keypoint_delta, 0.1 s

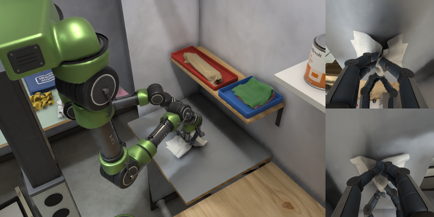R 62 1031 991, -4 100 6, -84 0 -54, 0, tips 0 -5 146, 12 0 146, -12 7 148. L 17 1034 1054, 19 94 -29, 86 -1 52, 0, tips 0 7 145, 12 -8 146, -12 -10 146. Base. Camera 1997, -4 64 77, 100 7 0

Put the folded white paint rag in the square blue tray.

R503469489498498511497498512t500518490i500490495m500484492 L506465490494504515494505516t500484492i500512495m500513494 B500500500
